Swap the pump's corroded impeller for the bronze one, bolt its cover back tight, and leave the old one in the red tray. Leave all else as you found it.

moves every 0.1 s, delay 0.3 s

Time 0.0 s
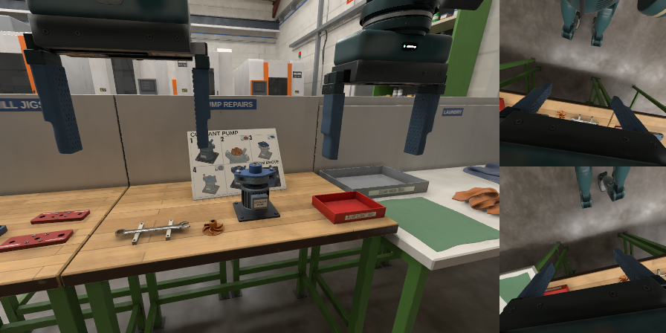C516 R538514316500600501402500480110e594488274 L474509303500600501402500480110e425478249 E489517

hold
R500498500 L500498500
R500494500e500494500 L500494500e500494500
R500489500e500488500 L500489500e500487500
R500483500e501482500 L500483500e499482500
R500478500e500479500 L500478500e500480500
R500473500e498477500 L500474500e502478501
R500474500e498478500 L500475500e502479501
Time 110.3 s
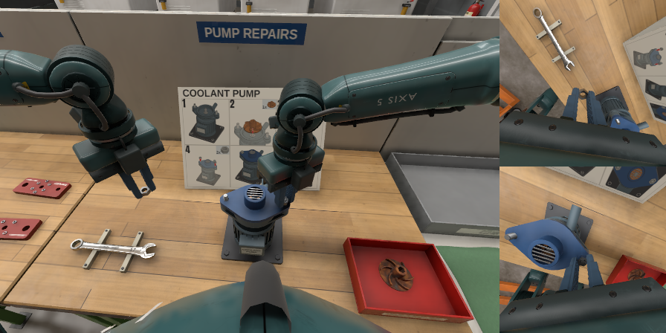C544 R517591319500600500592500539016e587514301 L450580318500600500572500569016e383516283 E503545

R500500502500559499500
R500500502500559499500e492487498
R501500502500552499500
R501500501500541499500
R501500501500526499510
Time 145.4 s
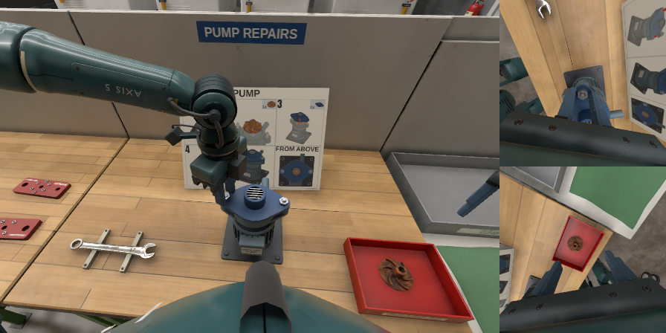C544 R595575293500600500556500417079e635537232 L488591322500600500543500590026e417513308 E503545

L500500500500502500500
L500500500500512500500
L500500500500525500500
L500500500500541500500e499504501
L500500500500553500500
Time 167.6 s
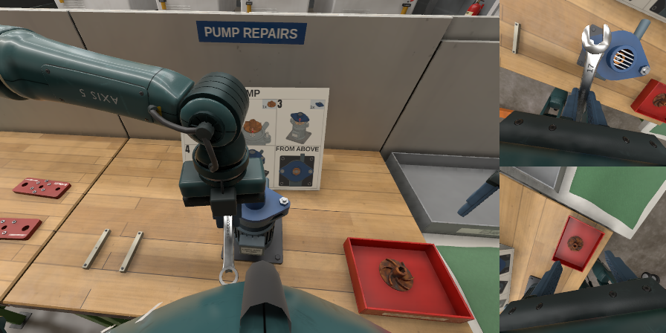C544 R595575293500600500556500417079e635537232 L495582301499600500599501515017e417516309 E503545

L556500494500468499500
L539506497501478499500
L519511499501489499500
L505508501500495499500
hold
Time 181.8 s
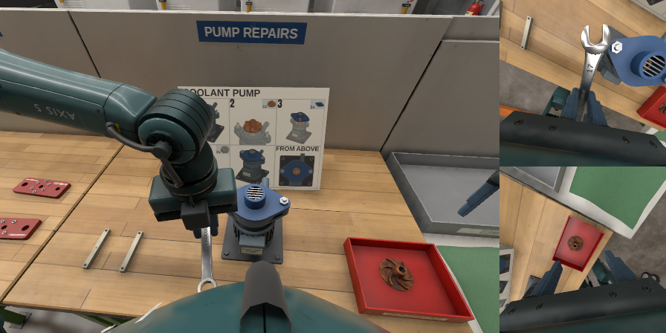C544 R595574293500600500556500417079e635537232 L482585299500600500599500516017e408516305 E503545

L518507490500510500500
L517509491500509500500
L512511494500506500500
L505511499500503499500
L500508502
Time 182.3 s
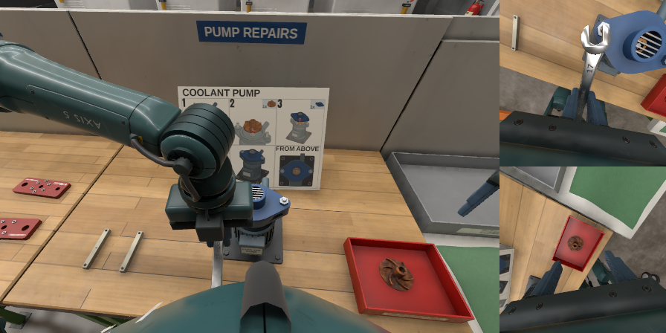C544 R595574293500600500556500417079e635537232 L489588295500600500600500503017e415517308 E503545

L497504504500500500500
L498501503
L500500502
L503500502500499500500
L508500503500493500500
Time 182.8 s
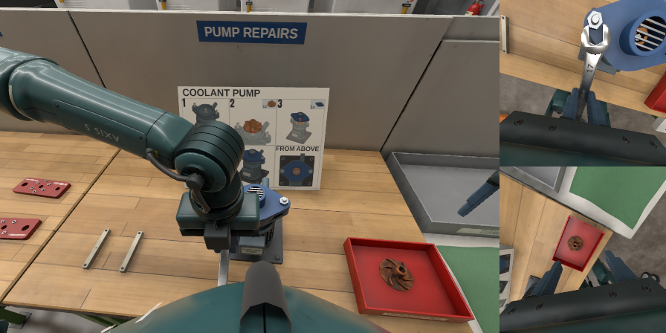C544 R595574293500600500556500417079e635537232 L490593295500600500600500499017e418520310 E503545

L513499504500487500500
L516499506500484500500
L515500507501484499500
L508500507501491499500
L500499507
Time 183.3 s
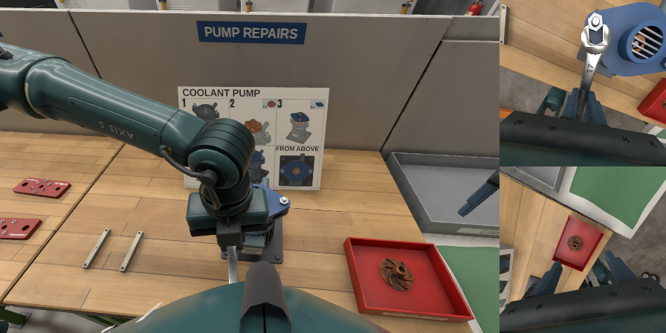C544 R595575293500600500556500417079e635537232 L494593296499600499599501513017e421520311 E503545

L497499508
L496499508
hold
hold
L500500502500500500500
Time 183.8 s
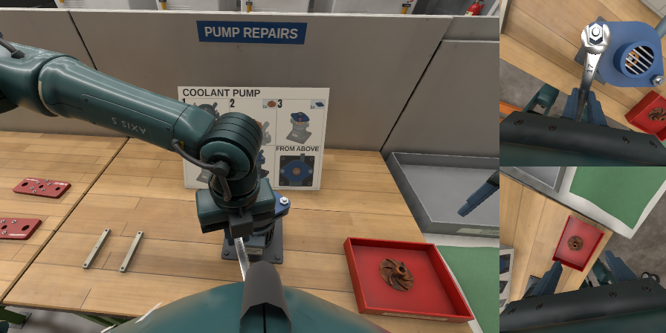C544 R595574293500600500556500417079e635537232 L496593299500600500597500525017e423520312 E503545

hold
L499500501500501500500
L496500500500506500500
L491500499500513500500
L484499499500521499500e484499494
L479499500500527500500e478499492
L476500502501530500500e476500490
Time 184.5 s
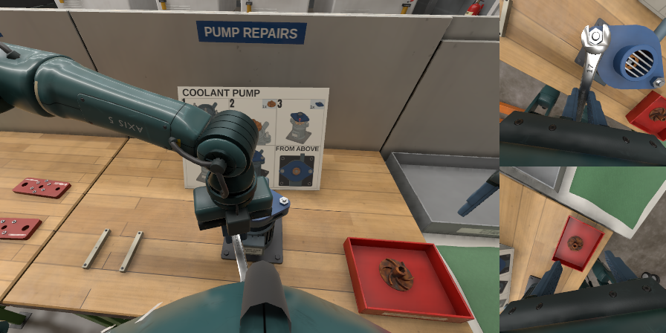C544 R595575293500600500556500417079e635537232 L494593300500600499597500522017e421520311 E503545

L476500504501530500500
L476499506500530500500
L476499509500531501500
L476500512500531501500
L477500514501531501500
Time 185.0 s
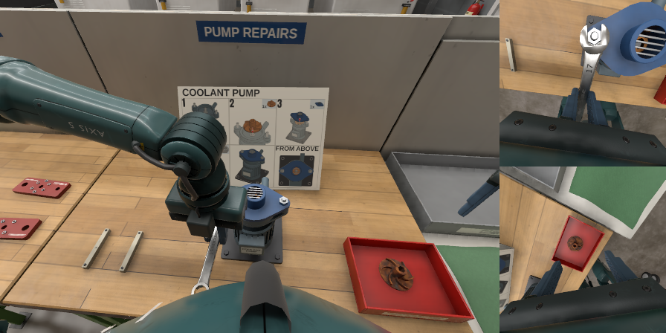C544 R595574293500600500556500417079e635537232 L484593300501600500598499479018e410521307 E503545

L478500517501531501500
L480500519501531501500e484499489
L481499522501531501500
L483499525502532501500
L485500528502531501500
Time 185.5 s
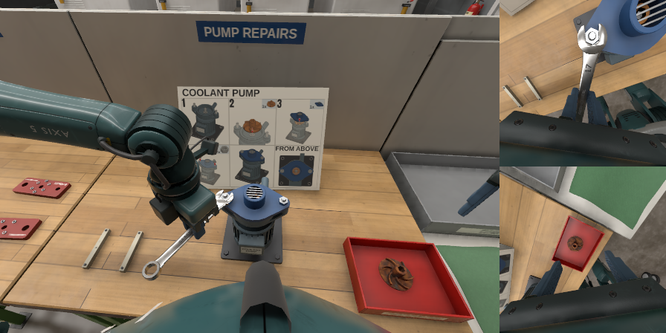C544 R595574293500600500556500417079e635537232 L474593304501600499574498432018e398524301 E503545

L487500530502531501500
L490499532503531500500
L493499534503531500500
L496499535504531500500e506498504
L499499536504531500500
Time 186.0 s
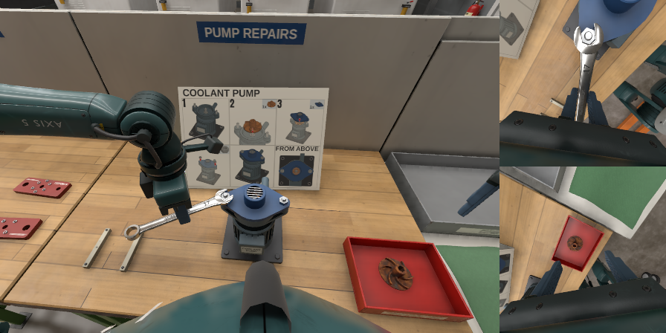C544 R595574293500600500556500417079e635537233 L467593314500600497529497404020e394525298 E503545

L502499535504528499500
L505499533505524499500
L506499531505520499500
L508499529505518498500
L509499528505517498500
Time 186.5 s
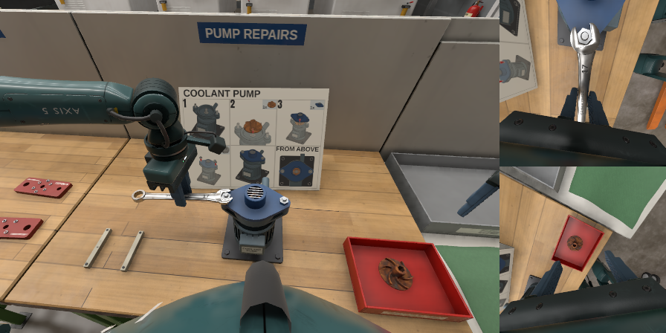C544 R595575293500600500556500417079e635537233 L465593324499600495478495403021e396526300 E503545

L511498528505517498500
L512498528505517497500
L514498528506517497500
L514498526506514497500
L513498523506511496500
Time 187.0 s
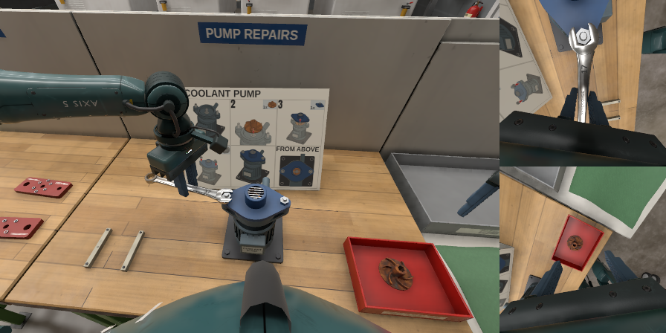C544 R595574293500600500556500417079e636538233 L467593330498600495451494413021e400527303 E503545

L512498520
L512498520506505496500
hold
hold
L510498516506497496500
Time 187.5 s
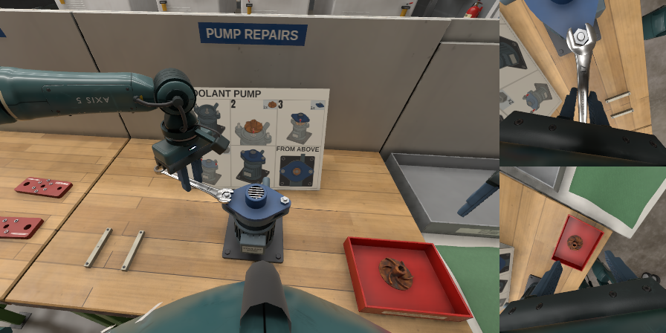C544 R595574293500600500556500417079e636538233 L468593333497600495436494423022e403528305 E503545

L507498512506491497500
L505498508506489497500e495495496
L504498504505489497500
L502498500503488498500
L500499496502489498500
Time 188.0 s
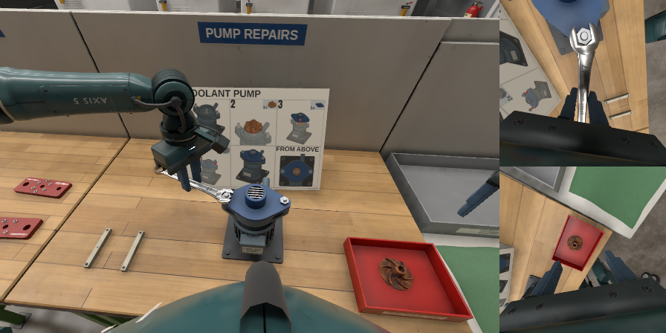C544 R595574293500600500556500417079e636537233 L468593333497600496442495419021e402527304 E503545

L497499496502493498500
L494499499501497499500
L488498501
L484495502
L486480501
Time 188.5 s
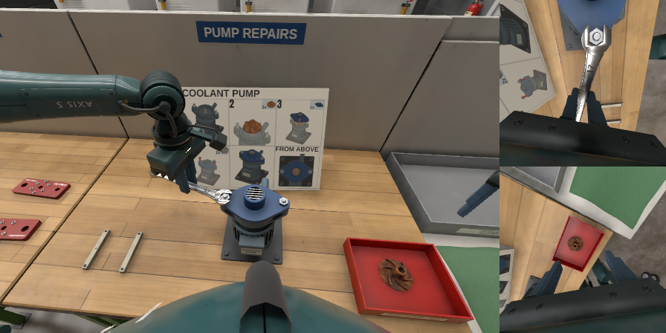C544 R595575293500600500556500417079e635537232 L466593331499600500459499409017e398526300 E503545

L489469499
L479485491500497500500
L465512483500493500500
L458531479500491500500e468514467
L458537479499491500500e471515466
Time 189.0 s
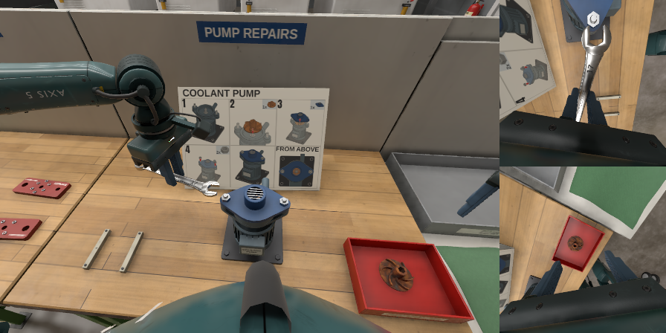C544 R595575293500600500556500417079e635537232 L460585332500600500460500408017e392524296 E503545

L460538479499491500500
L461538480500491500500
L460539480500491500500
L460539480500491500500
L464538481500492500500
